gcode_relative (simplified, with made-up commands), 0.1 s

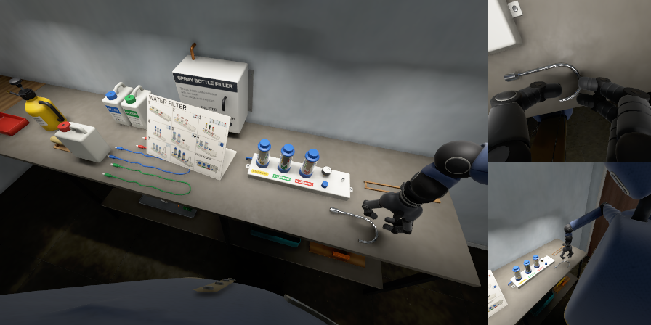R 554 -377 80, 3 -1 -100, -31 -95 0, 24, tips 0 -24 158, 15 22 160, -15 23 160. Base. Camera 127 12 830, 58 17 -79, 28 -96 -1

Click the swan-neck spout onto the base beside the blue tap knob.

G91 G1 X-3.0 Y-3.5 Z-1.4 A-0.1 B0.5 C3.4 S24.4
